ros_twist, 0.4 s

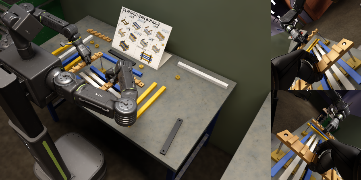R 340 -221 175, 2 3 -100, 14 99 3, 25, tips 13 20 104, 20 57 105, 5 57 105, -9 35 48, -18 35 43. L 372 19 173, 6 -4 -100, 16 99 -3, 25, tips 12 -21 104, 19 -59 105, 5 -58 105, -8 -36 47, -18 -35 43. Base. Camera -322 -929 1190, 51 42 -75, 61 -79 -2

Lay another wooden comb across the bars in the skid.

right_twist: {linear: {x: -0.003, y: 0.001, z: -0.057}, angular: {x: 0.00, y: 0.00, z: 0.00}}
right_gripper: {position: 0.010}
right_thumb: {thumb_x: 0.000, thumb_y: 0.000, thumb_z: 0.000}
right_index: {index_x: 0.000, index_y: 0.000, index_z: 0.000}
right_middle: {middle_x: 0.000, middle_y: 0.000, middle_z: 0.000}
right_ring: {ring_x: 0.000, ring_y: 0.000, ring_z: 0.000}
right_little: {little_x: 0.000, little_y: 0.000, little_z: 0.000}
left_twist: {linear: {x: 0.001, y: 0.000, z: -0.057}, angular: {x: 0.00, y: 0.00, z: 0.00}}
left_gripper: {position: 0.010}
left_thumb: {thumb_x: 0.000, thumb_y: 0.000, thumb_z: 0.000}
left_index: {index_x: 0.000, index_y: 0.000, index_z: 0.000}
left_middle: {middle_x: 0.000, middle_y: 0.000, middle_z: 0.000}
left_ring: {ring_x: 0.000, ring_y: 0.000, ring_z: 0.000}
left_little: {little_x: 0.000, little_y: 0.000, little_z: 0.000}
cmd_vel: {linear: {x: 0.000, y: 0.000}, angular: {z: 0.000}}
